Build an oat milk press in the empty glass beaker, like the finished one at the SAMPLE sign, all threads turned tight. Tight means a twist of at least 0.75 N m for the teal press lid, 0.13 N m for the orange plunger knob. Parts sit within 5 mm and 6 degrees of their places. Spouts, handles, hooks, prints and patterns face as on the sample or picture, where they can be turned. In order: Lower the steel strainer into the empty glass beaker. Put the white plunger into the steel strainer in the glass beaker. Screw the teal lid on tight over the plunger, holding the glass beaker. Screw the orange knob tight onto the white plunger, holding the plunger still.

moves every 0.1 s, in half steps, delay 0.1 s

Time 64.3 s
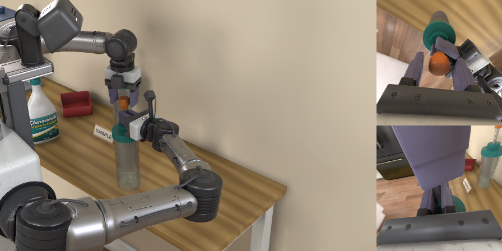C530 R451702608426500568568500574011e508694498 L454690605500600500598500478053e375651626

L500500500500374500460
L500498500500374500460
L502500500500382500460e499482494
L500500500500424500500
L500500500500470500460
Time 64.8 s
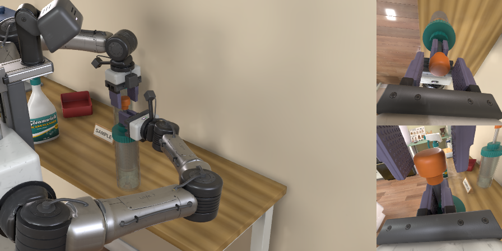C530 R451702608426500568568500574011e508694498 L454691605500600500563500577048e375647625

L500500500500494500461
hold
hold
hold
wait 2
L500500500500550500500
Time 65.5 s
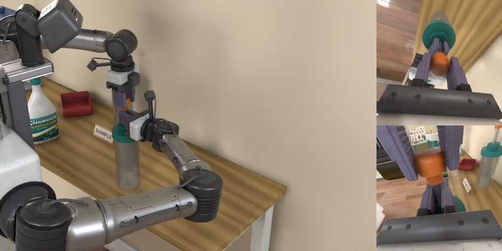C530 R451702608426500568568500574011e508694498 L454691605500600500552500585032e375646624

L500502498500600500500
L500502498500626500500e499516506
L498502500500626500500
L498502500500626500500
L498502500498626500500e500516504
